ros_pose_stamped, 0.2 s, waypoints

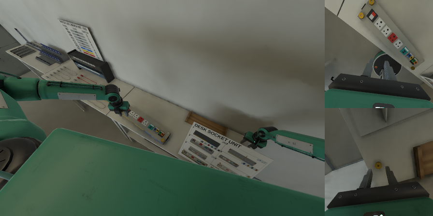R 501 -518 51, -1 0 -100, 43 90 -1, 40. L 427 359 235, 0 0 -100, 21 -98 0, 32. Base. Head 14 55. Camera 125 17 855, 55 14 -82, 24 -97 0
right_pose: {position: {x: 0.5007, y: -0.5175, z: 0.0511}, orientation: {x: -0.219, y: -0.976, z: 0.002, w: 0.005}}
right_gripper: {position: 0.0397}
left_pose: {position: {x: 0.4273, y: 0.3588, z: 0.2348}, orientation: {x: 0.995, y: 0.104, z: -0.002, w: 0.002}}
left_gripper: {position: 0.0322}
base: {forward: 0.0000, left: 0.0000, turn_left: 0.000}
head: {pan: 0.246, tilt: 0.962}

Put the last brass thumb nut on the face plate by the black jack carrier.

right_pose: {position: {x: 0.4991, y: -0.5178, z: 0.0283}, orientation: {x: -0.236, y: -0.972, z: 0.000, w: 0.001}}
left_pose: {position: {x: 0.4276, y: 0.3587, z: 0.2347}, orientation: {x: 0.995, y: 0.104, z: -0.002, w: 0.002}}
base: {forward: -0.0001, left: -0.0002, turn_left: 0.000}
